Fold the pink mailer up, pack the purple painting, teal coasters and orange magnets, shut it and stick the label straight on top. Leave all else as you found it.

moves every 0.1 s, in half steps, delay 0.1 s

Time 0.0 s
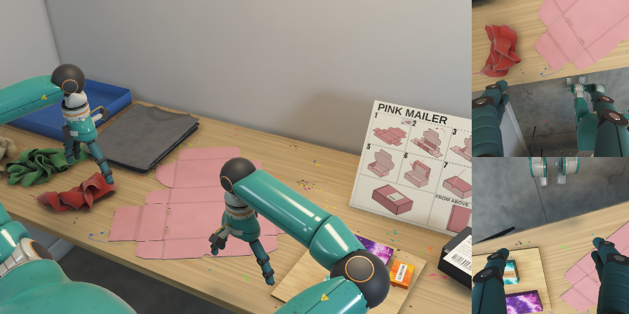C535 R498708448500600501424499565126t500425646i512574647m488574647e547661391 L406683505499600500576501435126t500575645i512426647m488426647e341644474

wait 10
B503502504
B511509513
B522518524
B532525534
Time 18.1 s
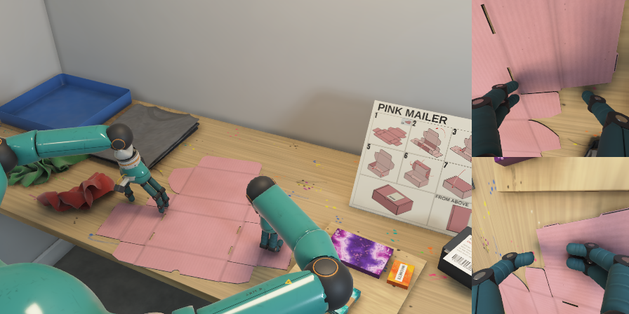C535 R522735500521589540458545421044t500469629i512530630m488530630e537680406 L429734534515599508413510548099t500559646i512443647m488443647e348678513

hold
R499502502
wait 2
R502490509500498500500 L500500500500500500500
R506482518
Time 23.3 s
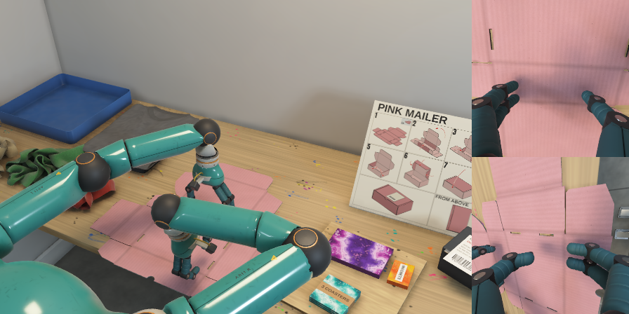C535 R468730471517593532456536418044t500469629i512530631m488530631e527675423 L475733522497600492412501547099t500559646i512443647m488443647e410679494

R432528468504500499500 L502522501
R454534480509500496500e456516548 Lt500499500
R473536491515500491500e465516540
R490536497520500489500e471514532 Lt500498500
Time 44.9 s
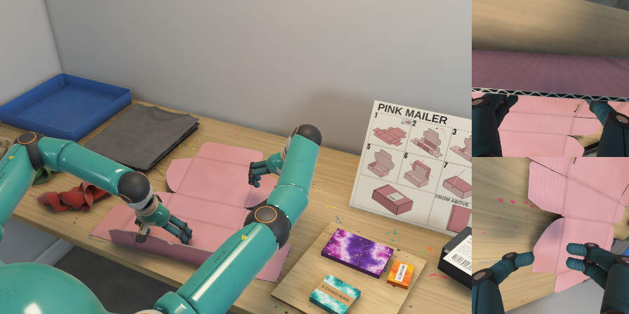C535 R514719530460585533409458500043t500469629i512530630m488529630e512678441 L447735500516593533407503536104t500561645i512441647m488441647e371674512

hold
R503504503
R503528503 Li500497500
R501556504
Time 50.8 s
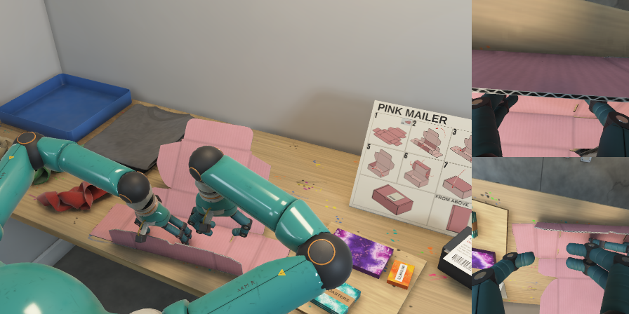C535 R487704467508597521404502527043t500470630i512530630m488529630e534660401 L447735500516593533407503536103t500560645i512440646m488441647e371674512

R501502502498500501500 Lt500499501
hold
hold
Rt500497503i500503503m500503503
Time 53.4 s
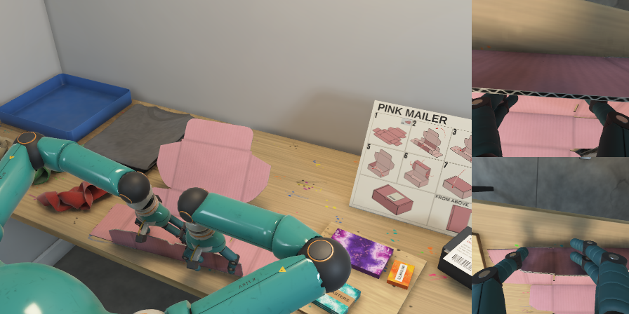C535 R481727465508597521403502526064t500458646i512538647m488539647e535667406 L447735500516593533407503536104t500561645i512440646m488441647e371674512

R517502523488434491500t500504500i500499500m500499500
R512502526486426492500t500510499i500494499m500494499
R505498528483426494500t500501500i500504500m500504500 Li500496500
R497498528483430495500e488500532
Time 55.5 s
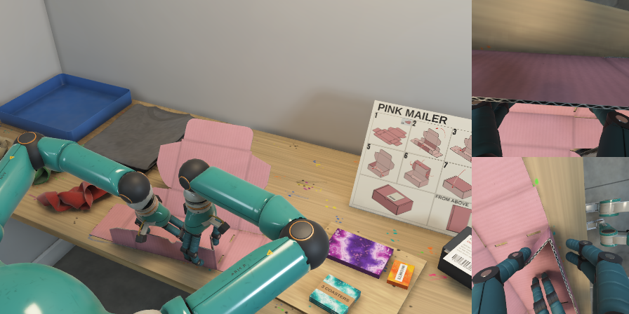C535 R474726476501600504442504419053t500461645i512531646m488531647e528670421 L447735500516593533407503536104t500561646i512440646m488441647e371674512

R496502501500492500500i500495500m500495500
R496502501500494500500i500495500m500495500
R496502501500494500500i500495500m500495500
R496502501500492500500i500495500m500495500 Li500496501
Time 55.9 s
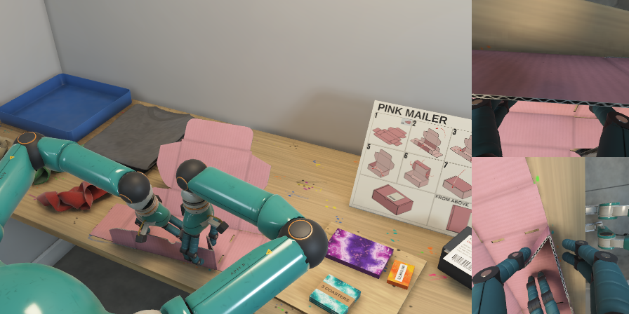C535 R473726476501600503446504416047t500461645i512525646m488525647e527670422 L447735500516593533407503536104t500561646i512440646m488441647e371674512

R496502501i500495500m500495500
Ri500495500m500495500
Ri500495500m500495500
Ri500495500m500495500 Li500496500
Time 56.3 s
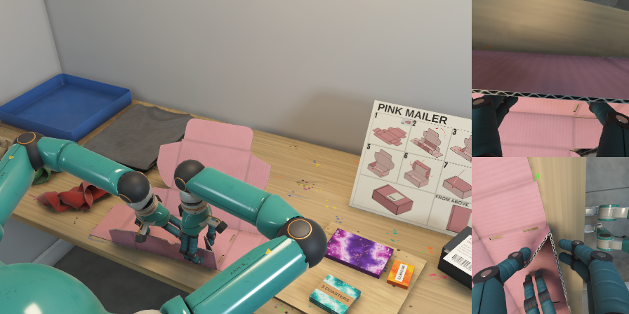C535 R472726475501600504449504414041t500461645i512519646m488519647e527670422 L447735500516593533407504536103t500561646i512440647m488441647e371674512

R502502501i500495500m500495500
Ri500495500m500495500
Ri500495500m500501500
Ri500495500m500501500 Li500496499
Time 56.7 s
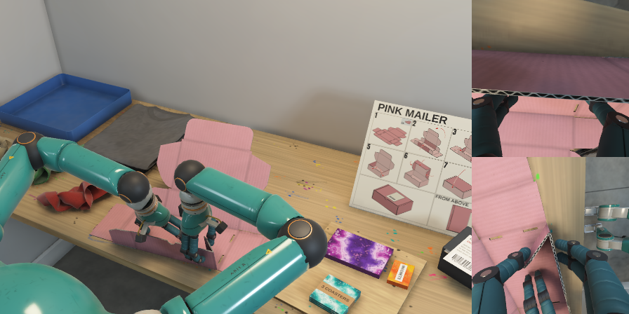C535 R472726475501600504449504414038t500460645i512514647m488516647e527670422 L447735500516593533407504536103t500561646i512440647m488441647e371674512

R501502502i500495500
Ri500498500
R500502500t500508499i500495498m500494498
Rt500515498i500491496m500488496
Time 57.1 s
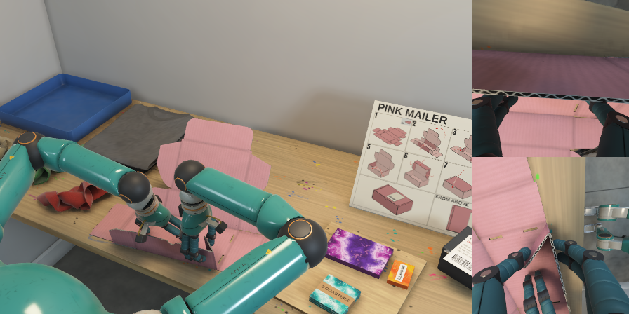C535 R472726475501600504448504414037t500460645i512512647m488517647e527670422 L447735500516593533407503536104t500561646i512440646m488441647e371674512

Rt500519496i500488494m500486495 Li500496500
Rt500516496i500487494m500487495
Rt500511497i500489495m500489495
R501500502t500505499
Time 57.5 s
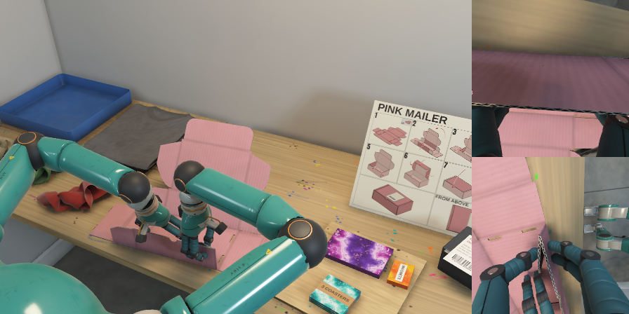C535 R472726475501600504449504414007t500479642i512501642m488505643e527670422 L447735500516593533407503536104t500561646i512440646m488441647e371674512

Rt500509498i500488496m500487496
R502500501t500509498i500489497
Rm500489497
Rt500512496i500490496m500489496
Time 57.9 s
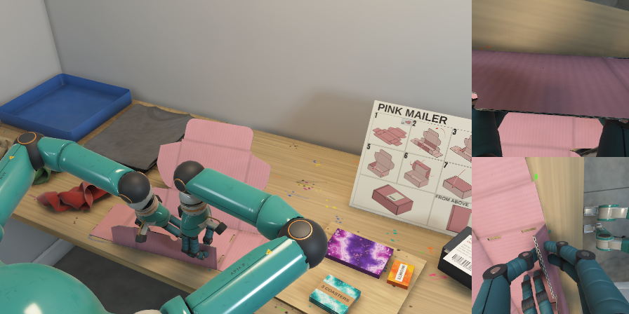C535 R472726475501600504449504414003t500479643i512497643m488501644e527670422 L447735500516593533407503536103t500561646i512440646m488441647e371674512

Rt500516494i500488494m500487494
Rt500519492i500486493m500485492
Rt500521491i500485492m500484491
hold
Ri500485492m500484492
R505502503500502500500t500509497i500493497m500492497
R509502506500506500500t500499500i500501500m500501500
R513502507500510500500t500498500i500502500m500502500
R515504506500510500500t500497500i500503500m500503500 Li500497501
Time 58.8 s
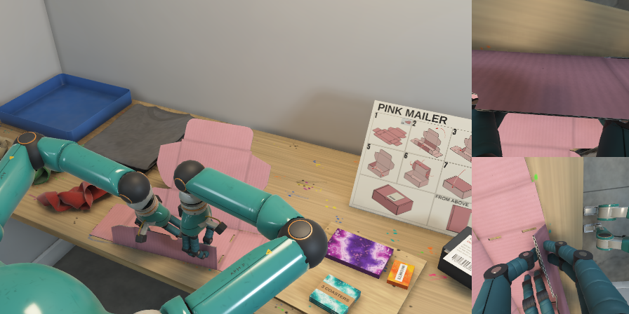C535 R472726475501600504447504415004t500478644i512497644m488502645e527670422 L447735500516593533407503536103t500561646i512440646m488441647e371674512

R513504505500510500500t500496500i500503499m500503499
R511502507500510500500t500489501i500517501m500516500
R513502507500512500500t500481502i500532501m500529500
R515502506500512500500t500480502i500539501m500531500
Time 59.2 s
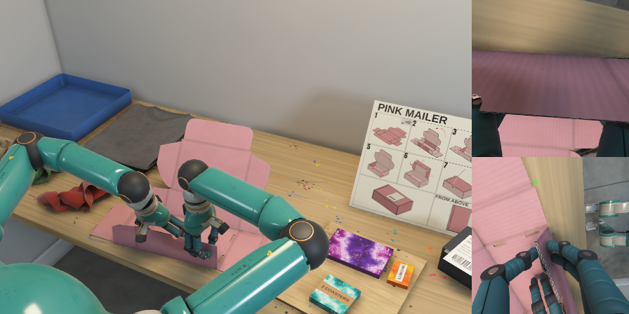C535 R474726476502600504441504419016t500473644i512503644m488509645e528670421 L447735500516593533407504536103t500561646i512440647m488441647e371674512

R518504503500512500500t500487501i500526501m500530499
R521502497502514501500t500496500i500512501m500511501e509492482 Li500496500
R524500496504520501500t500502500m500501501
R524494494506526500500t500505500 Li500496499
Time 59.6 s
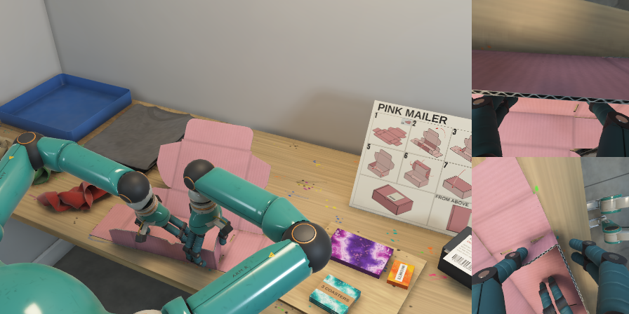C535 R479726476502600505432505427067t500456646i512538646m488542646e530669417 L447735500516593533407504536103t500561646i512440647m488441647e371674512

R522482495504524499500t500505500
R517464498502518501500
R512448501502510501500
R510440503
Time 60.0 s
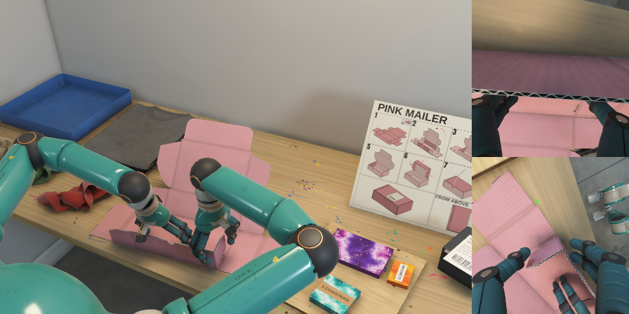C535 R483720475503600507421507439061t500461646i512538647m488539646e531666413 L447735500516593533407503536104t500561646i512440646m488441647e371674512

R508456502
hold
Lt500499500
Lt500499500i500497500
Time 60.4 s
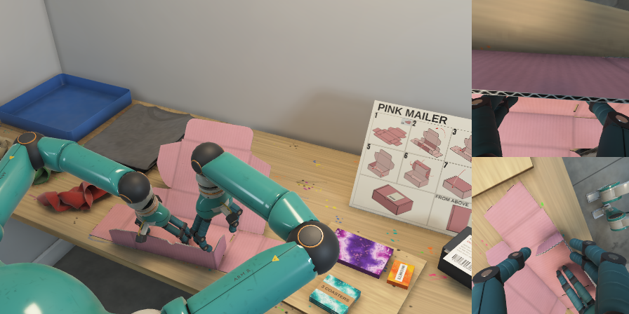C535 R484713475503600508421507439060t500461646i512538647m488538646e531664413 L447735500516593533407503536104t500561646i512440646m488441647e371674512

Lt500500501
R501502502 Lt500500501
L498526499
R499502498 L497526497 B502500500
R496502493 L492526490 B505500500
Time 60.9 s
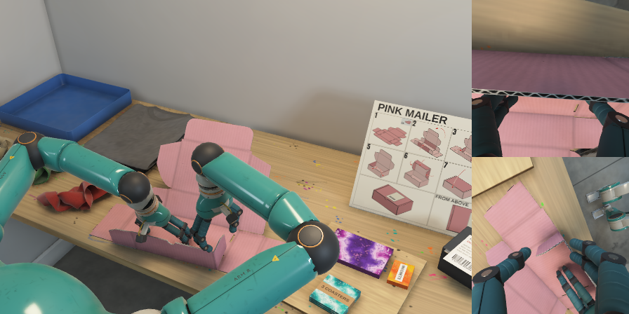C535 R484713475503600508421507439060t500461646i512538647m488538646e531664413 L447735500516593533407503536104t500561646i512440646m488441647e371674512

R493502488 L489526485i500497501 B509500500
R491502485 L487526480 B511500500
R491502481e501488490 L485528478 B513500500
R487500478e500490492 L486528476t500500499 B514500500
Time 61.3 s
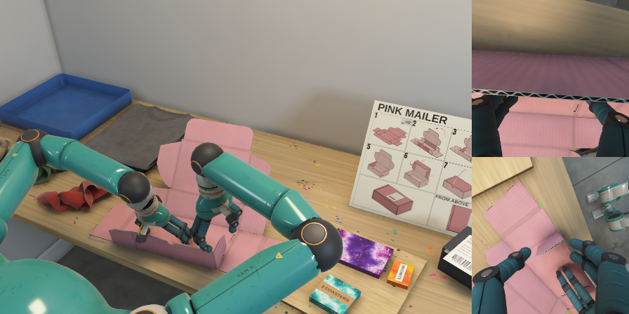C535 R484713475503600508421507439060t500461646i512538647m488538646e533664415 L447735500516593533407503536104t500561646i512440647m488441647e372674515

R487500478e503494490 L486528476 B514500500
R489502479 L485528478 B513500500
R492502481 L487526480t500500501 B512500499
R493500486 L490526483 B510500499
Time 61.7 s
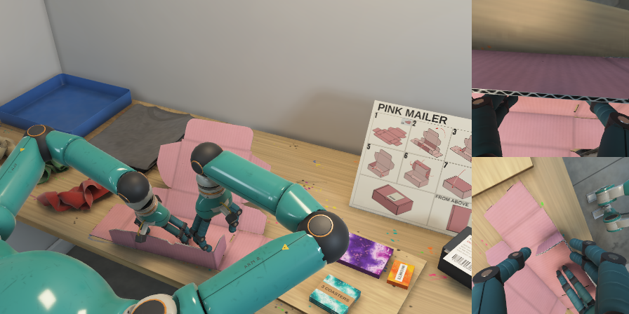C535 R484713475503600508421507439060t500461646i512538647m488538646e537662418 L447735500517593533407504536104t500561644i512440647m488441647e376674521

R494502490 L493526488i500496500 B507500500
R497502495 L495528495t500499501 B504500500
Lt500498501i500495499
L498528501
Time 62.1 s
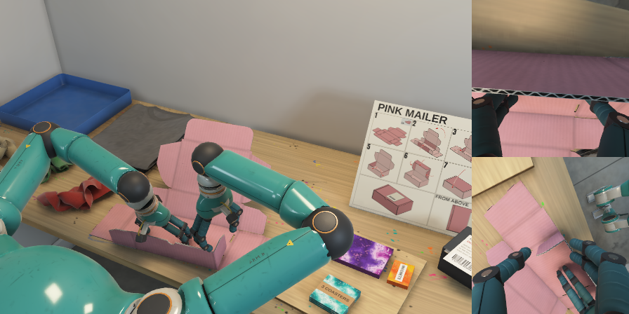C535 R484713475503600508421507439060t500461646i512538647m488538646e538662419 L448735500517593532407504536104t500562645i512441647m488441647e377673523

hold
Lt500498501
hold
hold
R546496520508480519500t500505500i500495500m500495500 L499514502499500502500
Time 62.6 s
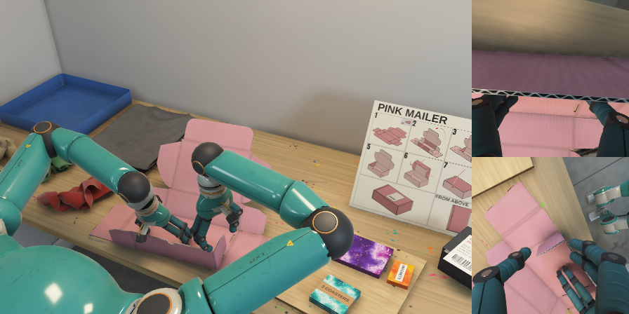C535 R484713475503600508421507439060t500461646i512538647m488538646e538662419 L448735500516593533407503536104t500561645i512440646m488441647e377673523

R591488540517462538500 L499524502
R616486547523456547500t500505500i500495500m500495500 L502526501
R612488548523456547500m500498500 L499526502
R600502551518462548500t500511498i500492498m500492499
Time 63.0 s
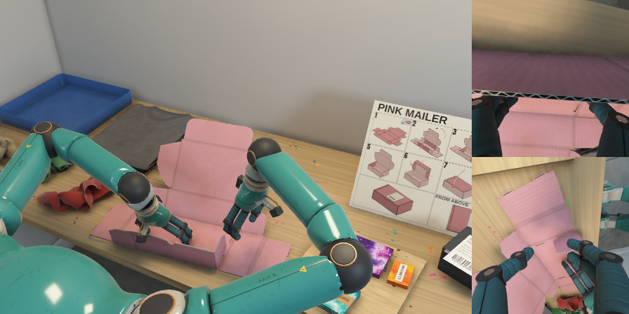C535 R502710483473595517439496421051t500466646i512533647m488534646e544668406 L448735500516593534407503536104t500561646i512440646m488441647e378673523

R583518553512472551500t500504499i500497499m500498500e503542521
R556544554500488556500t500499500i500501500
R531568556489500559500i500503501
R514578555481506557500
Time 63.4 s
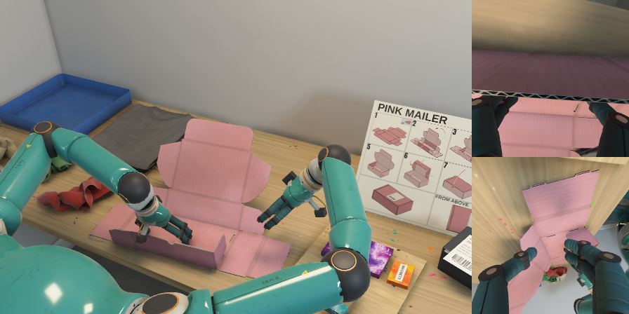C535 R516715494436575514456479412044t500469645i512530646m488531646e545678409 L448735500516593533407503536104t500561646i512440646m488441647e378673523

R505574551480510553500 Li500497501
R489558543484508537500e466570566
R475536533490506522500e476550543
R464516526e488532515 Lt500498501
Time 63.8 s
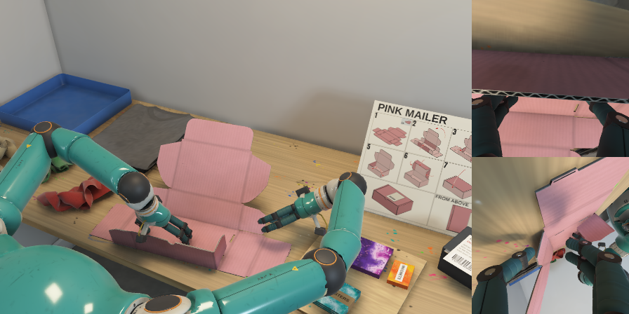C535 R514728503415552509464455419047t500467645i512532647m488531646e538694427 L448735500516593533407503536104t500561646i512440647m488441647e378673523

R462504517 Li500497500
R474488495502500501500
R489474472504498501500
R489472464504496501500
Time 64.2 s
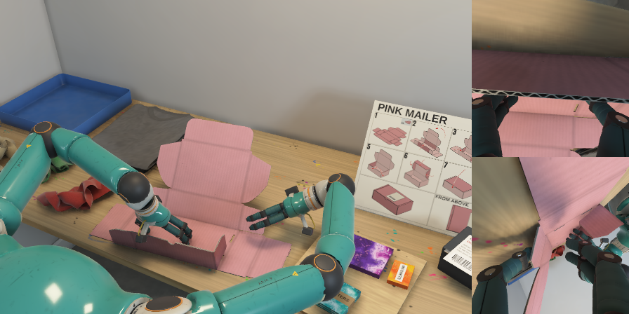C535 R507727504414549510464454419047t500467645i512532647m488531646e537699427 L448735500516593533407503536104t500561646i512440647m488441647e378673523

R478472465t500501500e519502459 Li500498500
R469476475502498501500
R465480485
R463484492t500503500
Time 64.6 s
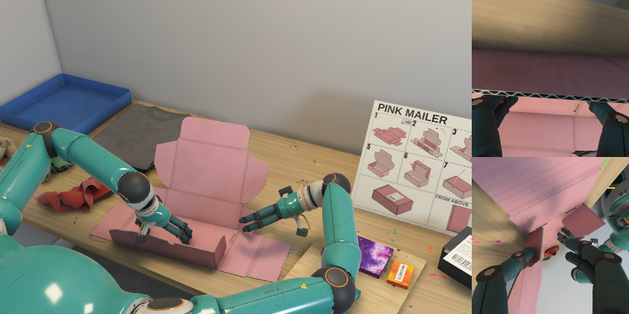C535 R502721497413549510466455417049t500466646i512532647m488531646e542698418 L448735500516593533407503536104t500561646i512440646m488441647e378673523

R461488498
R464492503
R469496506
R480500507
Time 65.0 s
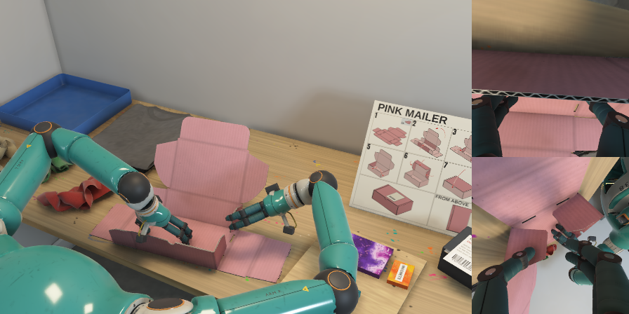C535 R494719497413549510466455417047t500467646i512532647m488531646e542698416 L448735500516593533407503536104t500561646i512440646m488441647e378673523

hold
R518502496 Lt500498500
R542504490
R557506488e505492489
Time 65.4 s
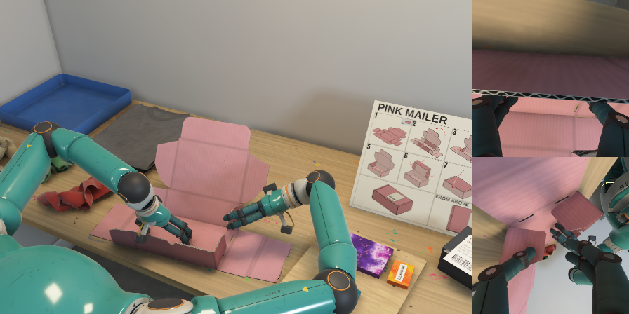C535 R495719496413549510466455417046t500468646i512532647m488531646e542698416 L448735500516593533407503536104t500561645i512440646m488441647e378673523

R557508488e504490491
R556508492t500499500 Li500499501
R554512498
R549516511502498501500
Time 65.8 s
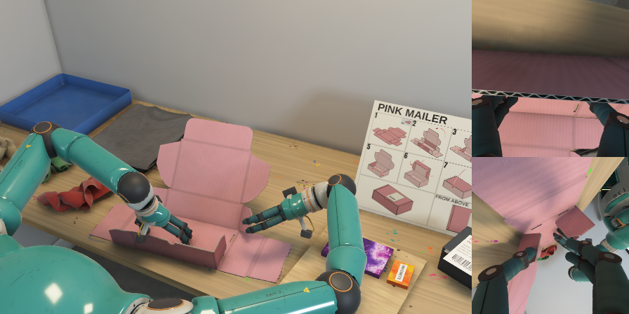C535 R507720494413548510466455417046t500468646i512532647m488531646e543697414 L448735500516593533407503536104t500561645i512440646m488441647e377674523

R541522525504496501500 Lt500497501
R533528542506496500500
R528530553508496500500
R522528549508496500500
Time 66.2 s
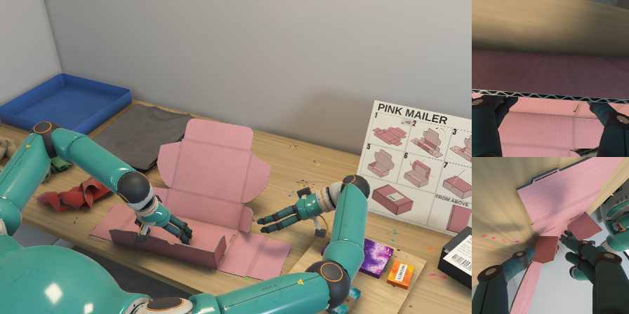C535 R515724500413548509468459415047t500467646i512532647m488531646e540699422 L448735500516593533407504536104t500561645i512440646m488441647e377674523

R517524544508496500500 Lt500497502
R515522539506496502500
R508514525504498501500 Li500499501
Li500499501
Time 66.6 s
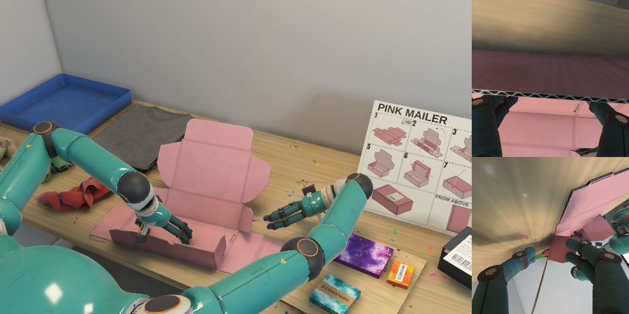C535 R518729508412546509471463412047t500467646i512532647m488531646e529699439 L448735500516593533407503536104t500561646i512440647m488441647e378673523

Li500500501
hold
R499502504
R487502509498500499500 Lt500497500
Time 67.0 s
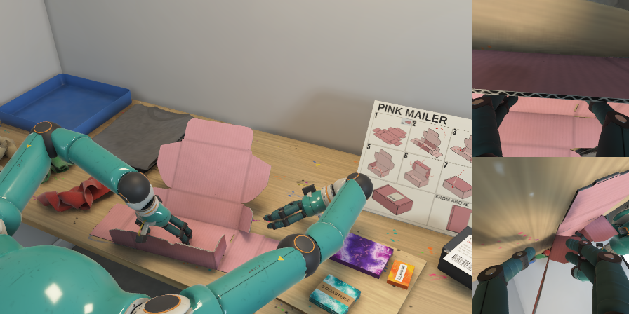C535 R518729509412547509471464411047t500467646i512532647m488531646e528698441 L448735500516593533407503536104t500561646i512440647m488441647e378673523

R474500514
R467500514
R467500514
R470500513e509502488
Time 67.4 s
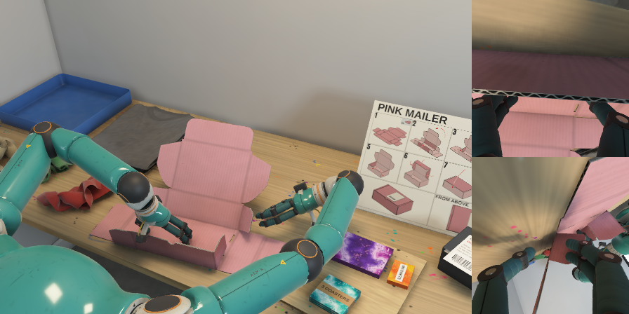C535 R512729511412547509471463412047t500467646i512532647m488531646e529700439 L448735500517593533407504536104t500561645i512440647m488441647e377673523

R470498511498502499500
R472494503496502499500
R474492497494504500500 Li500501500
R474494497490506499500 Li500501500
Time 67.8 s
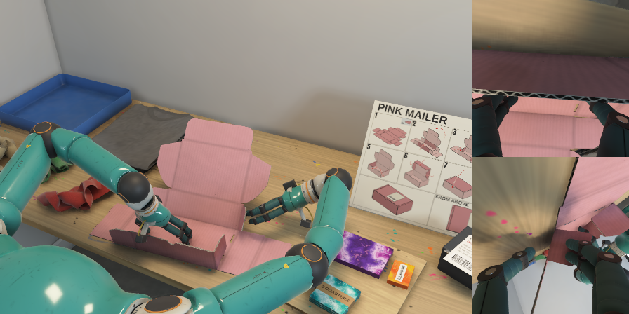C535 R505727512413548509470461413047t500467646i512532647m488531646e532701435 L448735500517593533407504536104t500561645i512440647m488441647e377674523

R473496499490506499500
R474498504492504500500 Lt500496501
R475498508494504500500m500501501 Li500500501
R479502509496502499500
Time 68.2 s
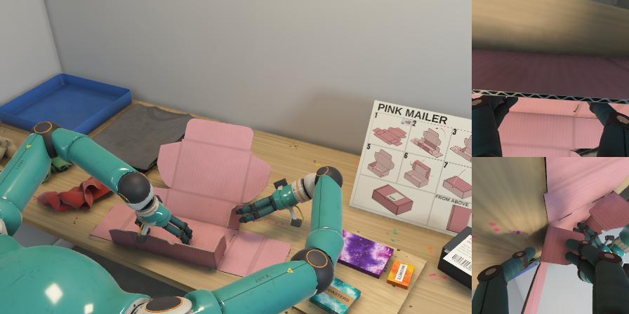C535 R499726512413549509466455417047t500467646i512532647m488531646e534701433 L448735500516593533407503536104t500561645i512440646m488441647e378674523

R481504509496502499500m500502501
R485506511m500501500 Lt500496502i500501501
R487504511498502499500
hold
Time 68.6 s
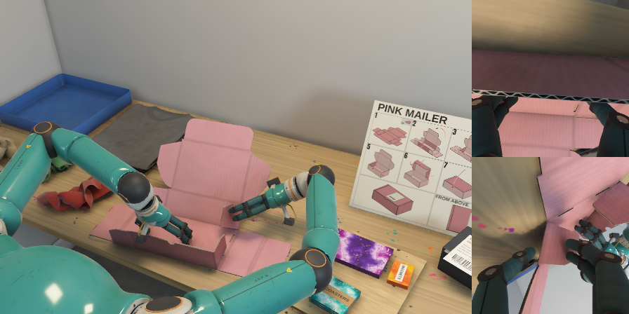C535 R496727513414549509465454418047t500467646i512532647m488532647e533701434 L448735500516593533407503536104t500561646i512440646m488441647e378674523

R499502504
Lt500496501
Li500501502
Rt500504500i500496500m500496500
R499504504498500501500t500505500i500495500m500495500
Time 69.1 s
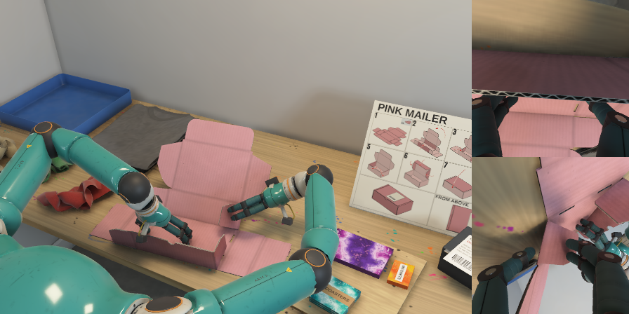C535 R495727514414549510465454418047t500467646i512532647m488533647e533701434 L448735500516593533407503536104t500561646i512440646m488441647e378673523

R497506503497500503500t500505500i500495500m500495500 Li500502501
R497508503497500505500t500505500i500495500m500499500
R499508504495500505500t500505500i500495500
R499508504495500503500t500505500i500495500 Lt500496500
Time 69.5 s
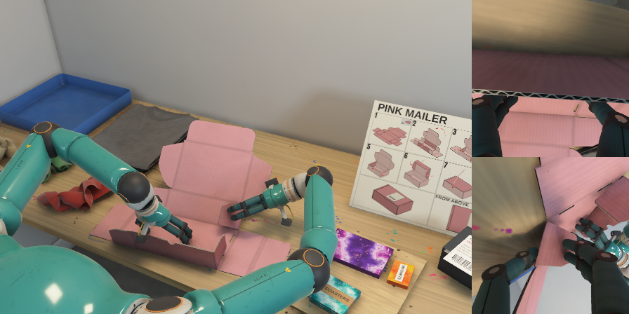C535 R495728514412547508466451419037t500474646i512526647m488529647e532702435 L448735500516593533407503536104t500561646i512440647m488441647e378674523

R497506503497500503500t500505500i500495500
R495506503497500503500t500505500i500495500
R497506503497500505500t500501500i500495500
R497508503495500505500t500499500i500495500 Lt500496501
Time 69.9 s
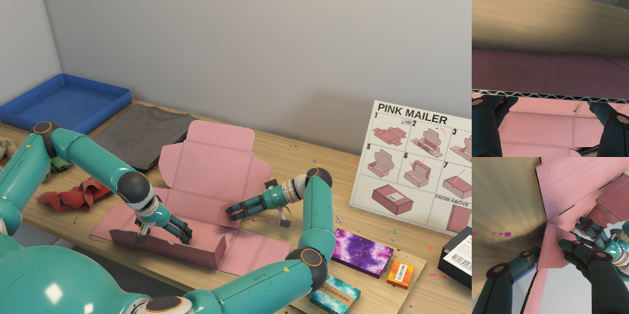C535 R494728514411545507467449421029t500478646i512520647m488530647e531703436 L448735500517593533407504536104t500561645i512440647m488441647e377674523

R497508503t500506498i500496499m500495499
R499506504498502501500t500507498
hold
Rt500506498i500495498m500496499
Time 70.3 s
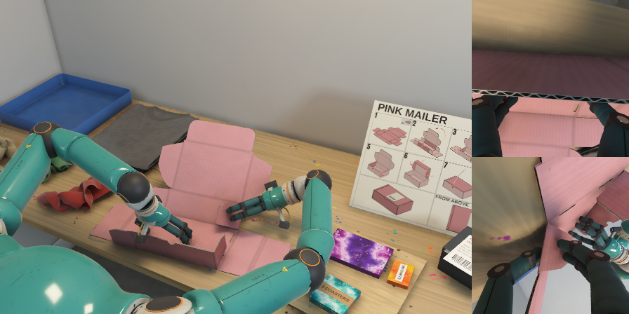C535 R493729514410544507468446422024t500481645i512518647m488526646e530704437 L448735500517593533407504536104t500561645i512440646m488441647e377674523

Rt500506498i500494498m500496499 Lt500496502
R500500500502500501500t500506498i500493498m500496499 Li500503501
Rt500506498m500496499
R502500501502498499500t500507498i500494498
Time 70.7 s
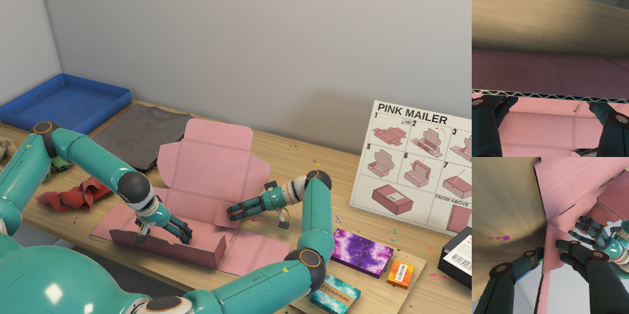C535 R493729514410543507468447422017t500484644i512515646m488522645e530704436 L448735500516593533407503536104t500561646i512440646m488441647e378674523

R502500501502498499500t500507498i500494498m500496500 Lt500495501
Rt500508498i500493498m500496500
R502502501504500501500t500508497i500492498m500496499
Rt500509497i500492498m500495499
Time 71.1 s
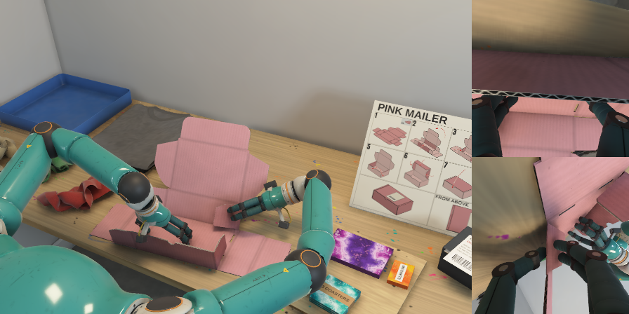C535 R493729514410544507468448421010t500488644i512512645m488519645e531704436 L448735500516593533407503536104t500561646i512440646m488441647e378674523

R502500501502500499500t500509497i500491498m500495499
R502500499502498499500t500509497i500490497m500495499
R502500499t500509496i500489496m500495499
R502500501502500501500t500510496i500489496m500495499
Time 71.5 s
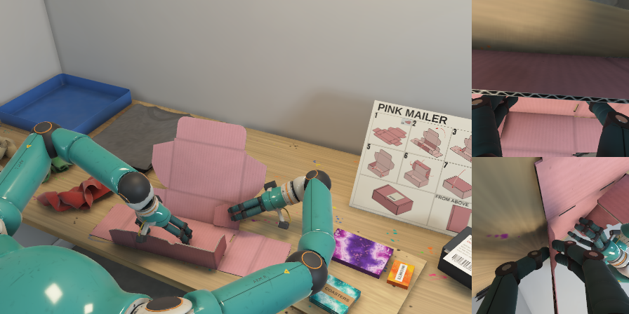C535 R493729514410544507469450419002t500492643i512510645m488514644e531705435 L448735500516593533407503536104t500561646i512440646m488441647e378674523

Rt500511495i500488495m500494498
Rt500512495i500487495m500494498 Li500504502
Rt500513494i500486494m500493498 Lt500496501
Rt500510495i500489495m500494498
R506500502501500498500t500503498i500496498m500498499
R508496500501500496500t500499500i500501500m500501500e505486497
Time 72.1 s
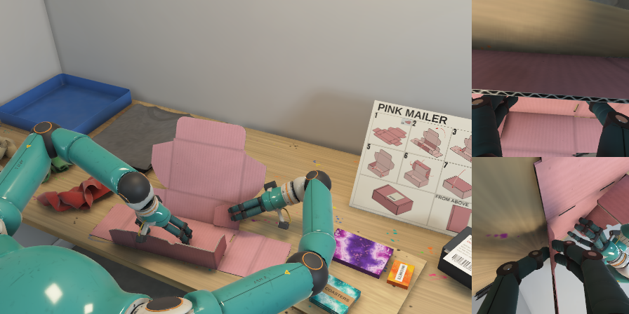C535 R493729513410544508469451419001t500493643i512509646m488512644e531705435 L448735500516593533407503536104t500561646i512440647m488441647e378674523

R508494500502500494500t500498500i500502500m500503500
R510494501502500494500t500497500i500504500m500504500
R510496501503500495500t500497499i500505500m500505500
R511496499503500497500t500485500i500514500m500515501
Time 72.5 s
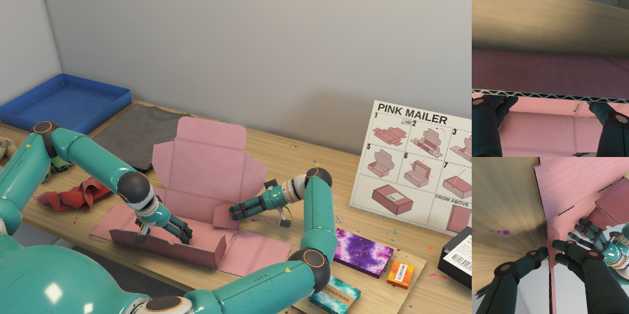C535 R494728513412547508467453418008t500488644i512511646m488515644e532702434 L448735500516593533407503536104t500561646i512440647m488441647e378673523

R513498497503500497500t500477500i500519501m500523502
R518498494502498499500t500478500m500524501 Li500504501
R522500493504496499500t500490501m500511501
R524502494506496502500t500499501m500502500
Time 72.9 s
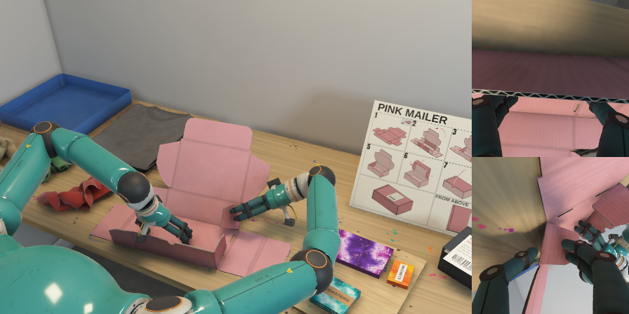C535 R497727512413549509466456417046t500468645i512527647m488535646e533701433 L448735500516593533407503536104t500561646i512440647m488441647e378673523

R528502495506496502500
R533500498506496502500m500496500
R540492498m500495500
R546486498504498501500m500494500
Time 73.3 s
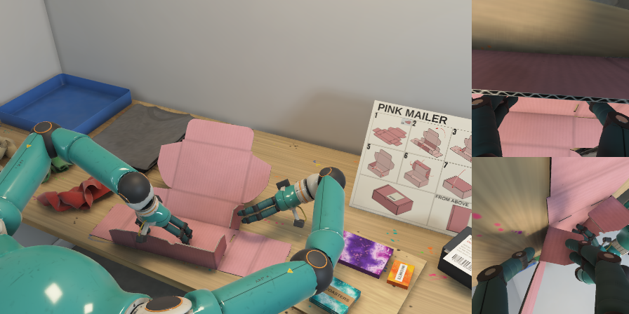C535 R503726511413548509469459414050t500467646i512531647m488537646e533701433 L448735500516593533407503536104t500561646i512440646m488441647e378673523

R552478497
R550476499
R531484500
R510496501
